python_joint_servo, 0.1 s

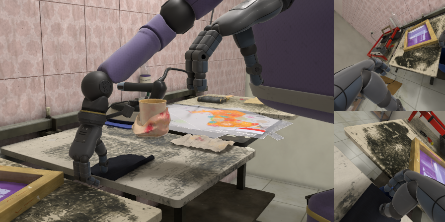R joints 43 41 -74 59 73 -41 -18, 453 -357 5, -29 -19 -94, 78 51 -35, 27, tips 15 15 105, 26 57 107, 7 57 107. L joints 44 10 -75 120 8 -111 78, 349 -10 251, 0 0 -100, -100 0 0, 83, tips 17 11 104, 26 -92 107, 7 -92 107. Torso joints 483. Camera 640 398 299, -43 -89 -19, -90 43 0
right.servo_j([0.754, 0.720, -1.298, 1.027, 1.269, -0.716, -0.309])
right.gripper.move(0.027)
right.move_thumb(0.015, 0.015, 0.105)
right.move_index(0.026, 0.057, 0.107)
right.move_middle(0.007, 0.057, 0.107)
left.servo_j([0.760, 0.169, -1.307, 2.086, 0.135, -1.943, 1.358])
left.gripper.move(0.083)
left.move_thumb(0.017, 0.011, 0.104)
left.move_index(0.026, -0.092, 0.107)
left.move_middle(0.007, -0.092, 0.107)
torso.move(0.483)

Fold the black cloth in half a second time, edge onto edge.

right.servo_j([0.748, 0.712, -1.296, 1.015, 1.275, -0.704, -0.321])
right.gripper.move(0.010)
right.move_thumb(0.017, 0.017, 0.105)
right.move_index(0.026, 0.052, 0.107)
right.move_middle(0.007, 0.052, 0.107)
left.servo_j([0.761, 0.168, -1.307, 2.087, 0.135, -1.945, 1.358])
